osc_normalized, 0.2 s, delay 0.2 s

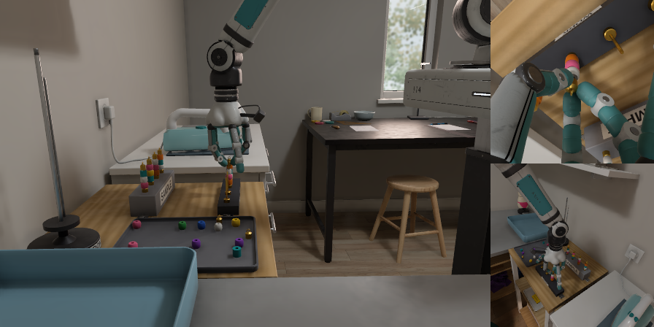R 544 -245 94, 0 0 -100, 99 -15 0, 9, tips 0 -12 146, 97 -32 141, 7 9 146, -8 10 146, -98 -32 140. Base. Camera 632 669 313, -14 -96 -24, -99 15 -2

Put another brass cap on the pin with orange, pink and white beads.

[-0.001, 0.000, -0.006, 0.000, 0.000, 0.000, 0.84, 0.000, -0.012, 0.002, 0.000, 0.000, 0.000, 0.011, 0.011, 0.002, -0.009, 0.010, 0.002, 0.000, 0.000, 0.000, 0.000, 0.000, 0.000]
